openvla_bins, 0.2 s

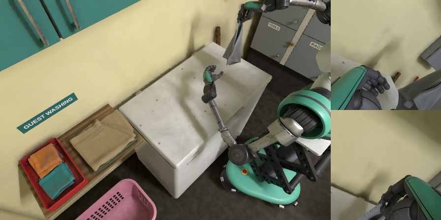R 401 -468 1114, -20 45 87, -57 -78 27, 0, tips 15 47 121, 23 56 126, 4 54 124, -13 50 122, -28 52 109. L 307 -233 1237, 75 -46 48, 66 61 -44, 39, tips 15 -20 124, 21 -74 125, 4 -74 125, -12 -75 122, -27 -76 109. Base. Camera 1906, -4 -56 -83

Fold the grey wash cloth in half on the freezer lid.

128 128 128 128 128 128 0 128 128 128 128 128 128 128 128 128 128 128 128 128 128 128 136 123 133 129 129 125 91 128 127 128 128 129 128 128 129 128 128 128 128 128 128 128 128 128 128
